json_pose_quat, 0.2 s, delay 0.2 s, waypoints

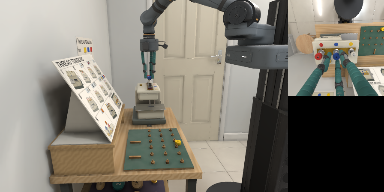R 509 -211 244, 0 1 -100, -65 76 1, 32. Base. Camera 561 832 413, -2 -96 -26, -100 2 -2
{"arm": {"position": [0.509, -0.211, 0.244], "rotation": [0.001, 0.349, -0.937, -0.004], "gripper": 0.032}, "base": [0.000, 0.000, 0.000]}

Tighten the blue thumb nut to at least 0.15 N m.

{"arm": {"position": [0.509, -0.212, 0.245], "rotation": [0.002, 0.724, -0.690, -0.004]}}
